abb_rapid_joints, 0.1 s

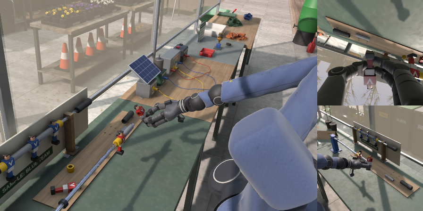R joints 52 144 -84 133 0 -3 -2, 362 -802 1020, 81 -24 -54, 14 96 -23, 13, tips 0 -18 176, 15 15 177, -15 21 178. Torso joints 563. Base. Camera 309 392 1739, 0 -88 -48, -99 -6 10
MoveAbsJ [52.1,144.3,-83.9,132.6,-0.3,-2.7,-1.9], vmax, fine, tool0;
g_MoveTo 13.0;
Set_thumb [0.0,-17.6,175.7];
Set_index [15.2,14.7,177.2];
Set_middle [-15.2,21.0,178.1];
Set_torso [562.7];
Set_base [0.0,0.0,0.0];

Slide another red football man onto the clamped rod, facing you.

MoveAbsJ [59.0,142.0,-92.3,132.5,5.9,-5.4,-2.3], vmax, fine, tool0;
g_MoveTo 0.0;
Set_thumb [0.0,-0.8,168.7];
Set_index [15.2,2.0,172.3];
Set_middle [-15.2,5.1,172.2];
